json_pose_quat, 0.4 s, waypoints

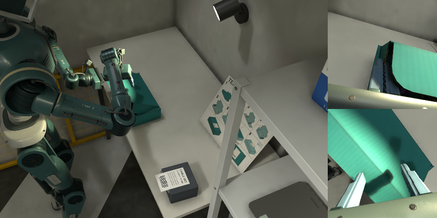R 416 -19 990, 25 15 -96, 89 -44 16, 66. L 415 127 920, 97 3 -23, 4 -100 3, 2. Base. Camera 124 -1141 2072, 27 62 -73, 92 -40 0
{"right": {"position": [0.416, -0.019, 0.990], "rotation": [0.002, 0.834, 0.531, 0.148], "gripper": 0.066}, "left": {"position": [0.415, 0.127, 0.920], "rotation": [0.001, 0.785, 0.025, 0.619], "gripper": 0.002}, "base": [0.000, 0.000, 0.000]}

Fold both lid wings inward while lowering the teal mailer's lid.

{"right": {"position": [0.421, 0.055, 0.979], "rotation": [-0.049, 0.731, 0.680, -0.024], "gripper": 0.084}, "left": {"position": [0.415, 0.127, 0.919], "rotation": [0.000, 0.785, 0.026, 0.619], "gripper": 0.000}, "base": [0.000, 0.000, -0.001]}
